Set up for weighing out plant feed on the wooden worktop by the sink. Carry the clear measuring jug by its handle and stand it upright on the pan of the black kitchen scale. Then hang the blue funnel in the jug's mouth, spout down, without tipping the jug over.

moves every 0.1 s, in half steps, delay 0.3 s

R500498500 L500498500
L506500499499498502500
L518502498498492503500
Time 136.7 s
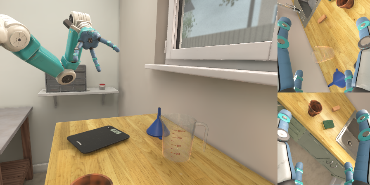C511 R423497270565561546551510414126t500427623i572500623m500572623r428500623e354521215 L465494399548561437413527459126t500573623i573500623m500427623r427500623e407517466

L539504493497484505500
L561510489496478509500
L580514487494472513500
L589516484491466513500
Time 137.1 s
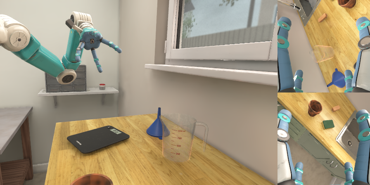C511 R423497270565561546551510414126t500427623i572500623m500572623r428500623e354521215 L468495399550561438414525455126t500573623i573500623m500427623r427500623e408517466

L592516484491464513500
L594516485494464513500
L594518485494464513500
L594518485491464513500
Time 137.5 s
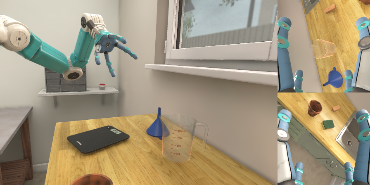C511 R423497270565561546551510414126t500427623i572500623m500572623r428500623e354521215 L486498396556563446424514436126t500573623i573500623m500427623r427500623e417512466

L595520483491464513500
L592520484491466513500
L592520484491464513500
L594522485491464513500
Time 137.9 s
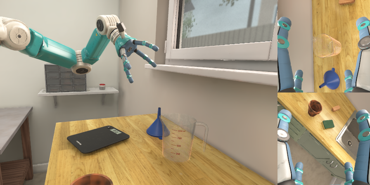C511 R423497270565561546551510414126t500427623i572500623m500572623r428500623e354521215 L509503393563567460445501416126t500573623i573500623m500427623r427500623e433502462

L593524482491466513500
L593524482491466513500
L593526482492464514500e568514420
L590530483492464514500e562518414
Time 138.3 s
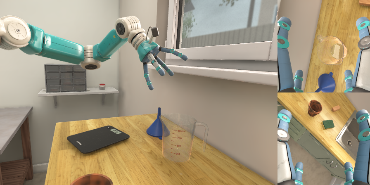C511 R423497270565561546551510414126t500427623i572500623m500572623r428500623e354521215 L527508390565570470466492406126t500573623i573500623m500427623r427500623e444498455

L589534481491466513500e557514411
L587536483491466513500e554506406
L583540482491464513500e547500401
L579548482491464513500e543492396
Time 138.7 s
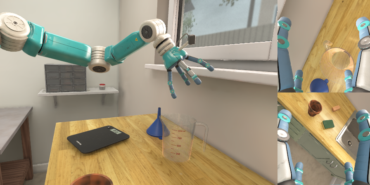C511 R423497270565561546551510414126t500427623i572500623m500572623r428500623e354521215 L550516387562577484497482402126t500573623i573500623m500427623r427500623e461500435

R497498500 L568554487492466511500e535486400
L557556491493470510500i506500498e528482405
L536550494494476508500i506500498
L515538496495484507500i503500499
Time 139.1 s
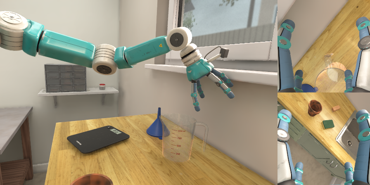C511 R423497270565561546551510414126t500427623i572500623m500572623r428500623e354521215 L567527384557582494525477406126t500573623i569500625m500427623r427500623e471499413

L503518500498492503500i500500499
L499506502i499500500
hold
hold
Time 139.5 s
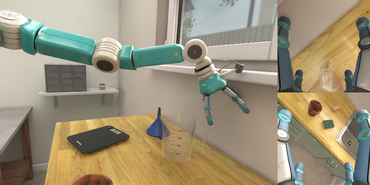C511 R423497270565561546551510414126t500427623i572500623m500572623r428500623e354521215 L573535383553585499537475411126t500573623i574500623m500427623r427500623e474496402

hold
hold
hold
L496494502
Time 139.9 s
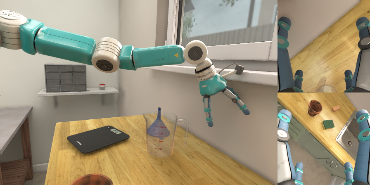C511 R423497270565561546551510414126t500427623i572500623m500572623r428500623e354521215 L573536383553585499538475411126t500573623i573500623m500427623r427500623e474496401

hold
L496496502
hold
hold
